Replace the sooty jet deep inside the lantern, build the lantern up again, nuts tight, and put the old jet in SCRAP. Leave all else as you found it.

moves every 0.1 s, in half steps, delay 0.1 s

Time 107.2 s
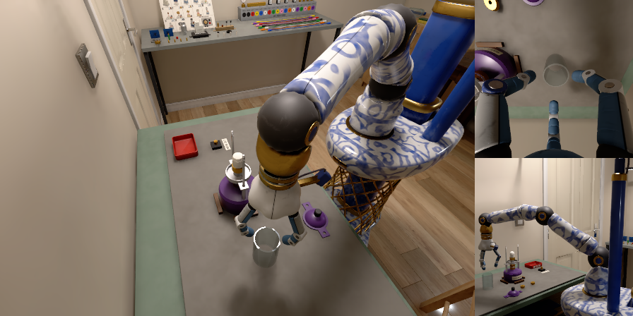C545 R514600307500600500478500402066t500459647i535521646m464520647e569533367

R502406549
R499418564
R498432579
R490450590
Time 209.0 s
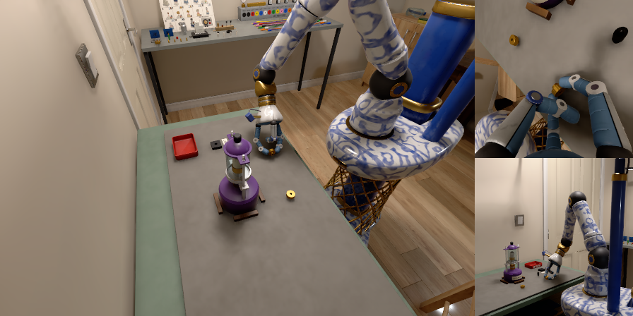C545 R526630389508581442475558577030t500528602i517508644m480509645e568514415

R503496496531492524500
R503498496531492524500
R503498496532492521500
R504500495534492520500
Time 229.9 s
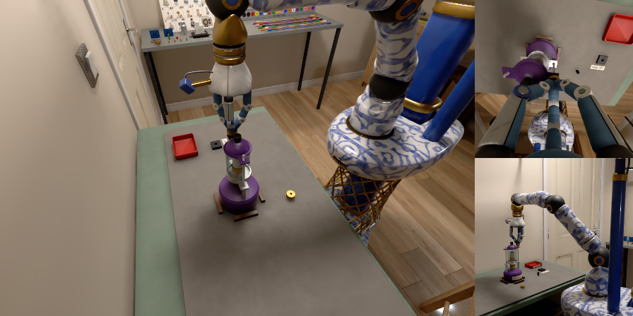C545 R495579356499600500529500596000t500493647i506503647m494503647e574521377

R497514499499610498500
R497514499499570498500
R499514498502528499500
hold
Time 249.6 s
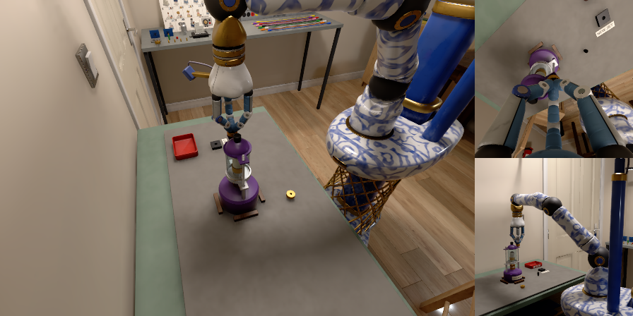C545 R495578356500600500570500571000t500491647i506503647m493503647e574522375

R535466492500432500500t500483501i516510501m484510501
R549482489500426500500t500489501i512507501
R560500488500422500500
R563516486500416500500m498501500
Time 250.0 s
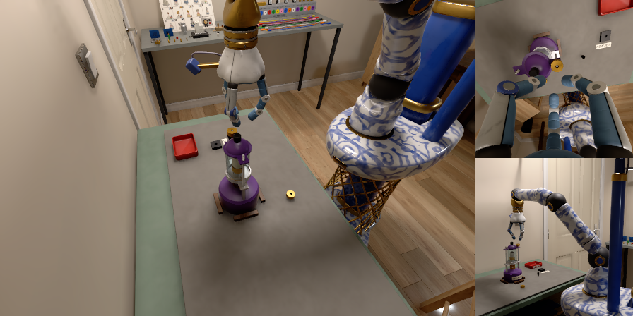C545 R503572354500600500527500596035t500474647i522512647m478513647e583515379

R562528484500412500500
R559536486502412499500
R552542487502414499500
R548546487500414500500
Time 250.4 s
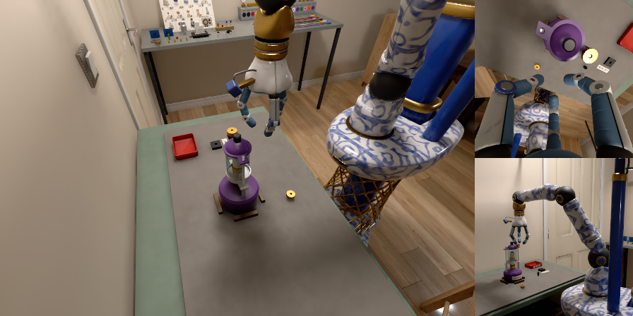C545 R516578352500600500464500593038t500473647i524513647m477513647e592509385

R546550488500412500500
R543554490500412500500
R538556490500414500500
R535558492500414500500
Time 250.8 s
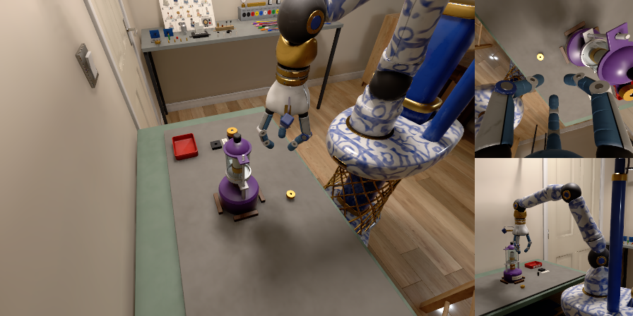C545 R526590349500600500415500552038t500473647i524513647m477513647e595506389

R531560494502414499500
R526564493500412500500
R522566495500412500500
R519566497500414500500
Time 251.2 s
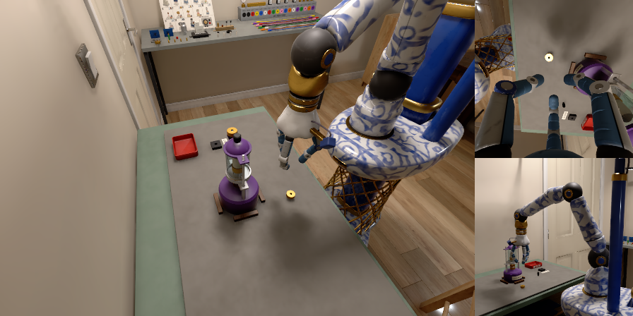C545 R532603348500600500400500491038t500473647i524513647m477513647e594506389

R516566496500412500500
R511568496500412500500
R508566498500416500500
R504562500500424500500
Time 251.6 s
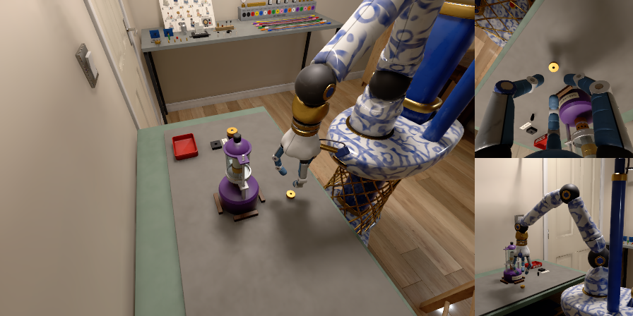C545 R535618347500600500426500433038t500473647i524513647m477513647e589509386

R503546501500446500500
R500530500500468500500
R502514499500486500500
hold
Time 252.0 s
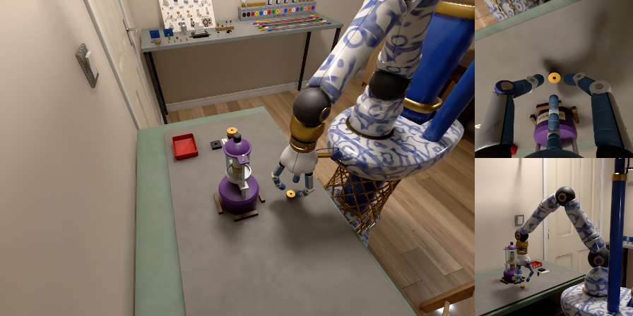C545 R536627347501600500454501411038t500473647i524513647m477513647e586511384

hold
hold
R498512501e501504490
R498522501e494508485
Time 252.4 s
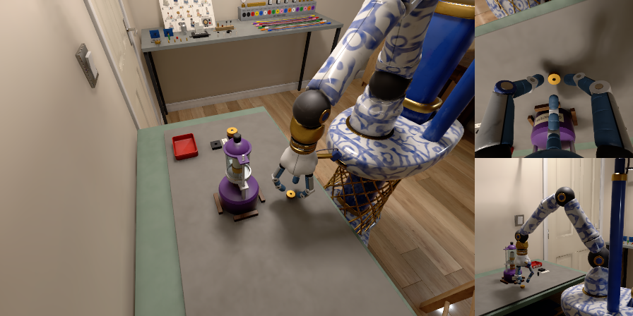C545 R536628347500600500454500411038t500473647i524513647m477513647e586511384

R499528498
R498528501
R500524500
R500516500
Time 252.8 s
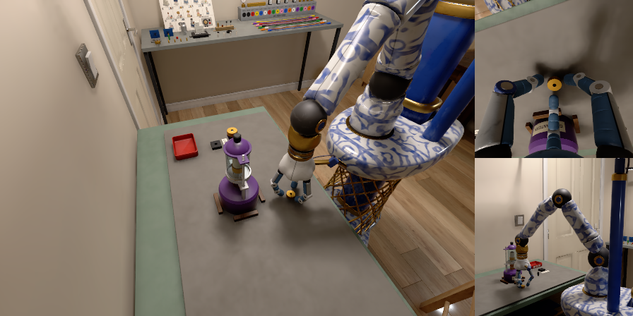C545 R536633347501600500454501411038t500473647i524513647m477513647e583513381

hold
R500502500
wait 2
Rt500503500i497499500m503499500
R502498499t500505500i495498500m505498500
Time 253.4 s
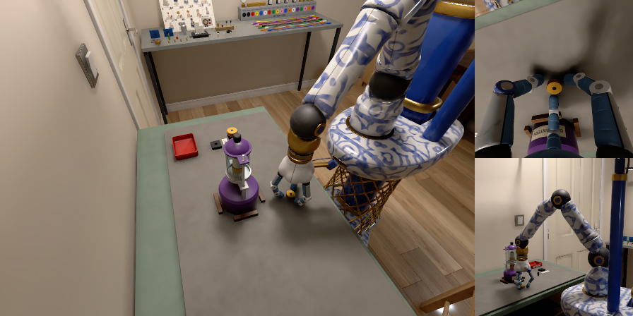C545 R536634347500600500454500411037t500474647i523513647m477513647e583514381

Rt500505500i495497500m505498500
Rt500505500i495497500m505497500
Rt500505500i495497500m504497500
Rt500505500i495497500m504497500
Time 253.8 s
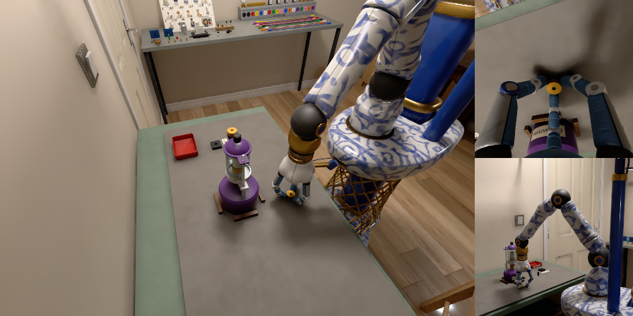C545 R536634347500600500454500411023t500480647i517510647m483510647e583514381

Rt500505500i495497500m505497500
Rt500503499i496497498m504497498
Rt500508496i490494494m511494494
Rt500513493i484491490m516491490
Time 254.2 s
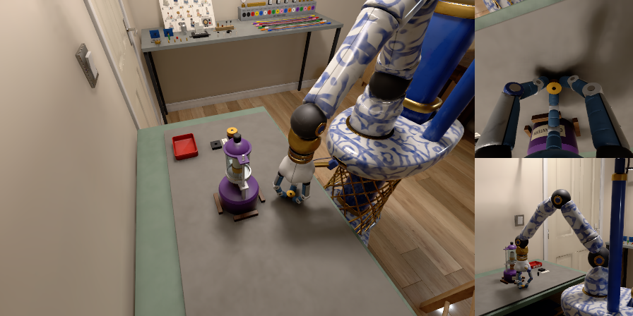C545 R536634347500600500454500411020t500482647i515509647m484509647e583514381

Ri484491490m517491490
Rm516491491
hold
hold
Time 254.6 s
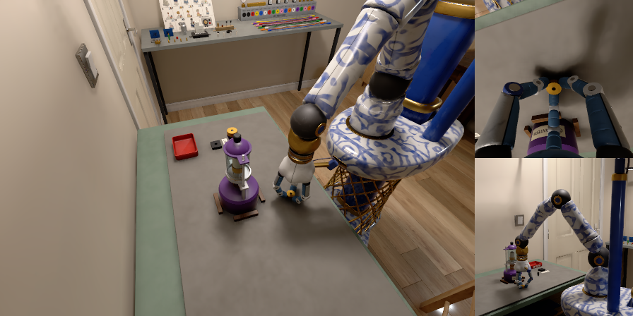C545 R536634347500600500454500411018t500483646i515509646m485509646e583514381

R500480500
R497458499500502500500
R496434500500506500500
R492416498500510500500
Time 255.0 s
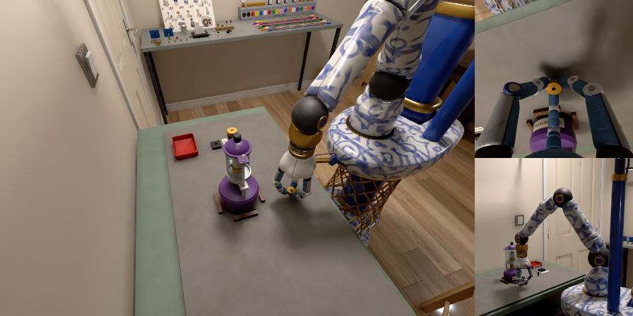C545 R535626347500600500452500412018t500483646i515509646m485509646e586511384

R486402496500510500500
R478398494500510500500
R470400491500510500500
R462402489500510500500
